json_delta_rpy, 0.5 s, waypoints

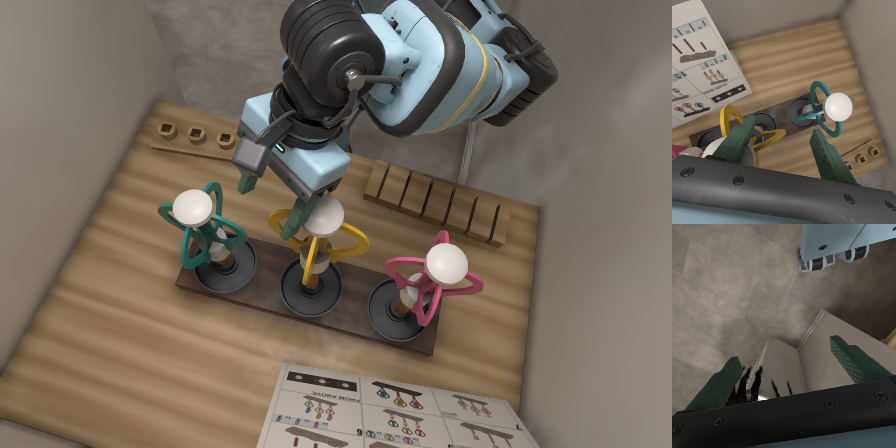R 256 -337 399, 0 0 -100, 0 100 0, 110. L 441 614 374, 39 12 -91, 30 -95 0, 68. Base. Camera 489 826 834, -22 -32 -92, -90 43 7

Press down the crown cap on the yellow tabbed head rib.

{"right": {"position": {"x": -0.3, "y": -0.2, "z": 0.0}}, "left": {"position": {"x": 1.8, "y": -2.2, "z": 22.8}, "rotation": {"roll": 0.0, "pitch": 0.1, "yaw": 0.1}}, "base": {"forward": -0.1, "left": -0.1, "turn_left": 0.0}}
